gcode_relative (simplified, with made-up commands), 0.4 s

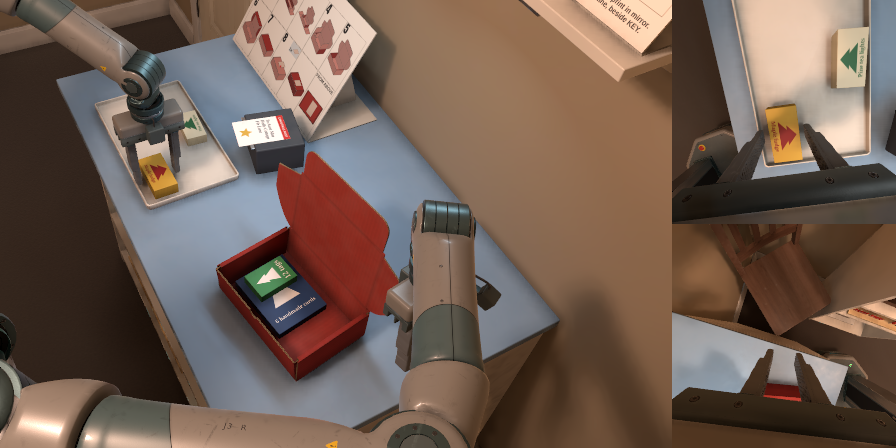R 595 -402 963, -9 -13 -99, -100 5 8, 39. L 565 298 793, -1 0 -100, 98 -21 -1, 72. Base. Camera 106 -643 1900, 47 42 -78, 74 -67 8

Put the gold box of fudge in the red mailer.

T1 G91 G1 X-0.3 Y0.0 Z0.2
T2 G91 G1 X-0.6 Y0.1 Z-0.8 A0.0 B-0.2 C0.0 S44.3
